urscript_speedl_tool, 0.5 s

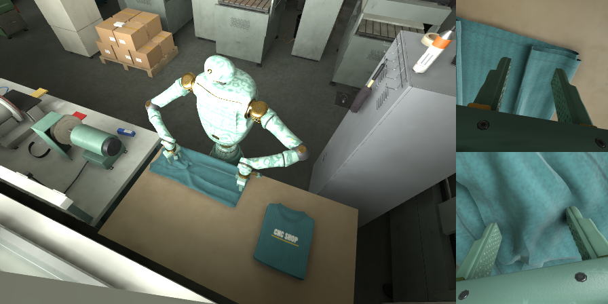R -347 1257 839, 3 100 4, -73 5 -68, 71. L 109 1160 584, -2 100 -8, -37 -9 -93, 45. Base. Camera 1283, 2 81 58, 100 -2 0

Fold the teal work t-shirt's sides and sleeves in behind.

speedl(in_tool([0.000, -0.011, 0.001, 0.01, 0.01, 0.00]), a=5) # right
rq_move(62) # right
speedl(in_tool([0.000, 0.000, 0.000, 0.00, 0.00, 0.00]), a=5) # left
rq_move(150) # left
set_base([0.000, 0.000, 0.000])
